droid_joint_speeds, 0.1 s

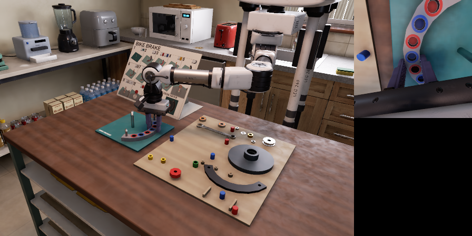R joints -21 90 91 86 89 89 98, 771 -215 27, 0 0 -100, 29 -96 0, 29. Torso joints 653. Base. Camera 1441 361 536, -73 -51 -46, -58 81 2

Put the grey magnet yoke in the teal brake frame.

[0.00, 0.00, 0.00, 0.00, 0.00, 0.00, 0.00, 0.60, 0.000, 0.000, 0.000, 0.00]
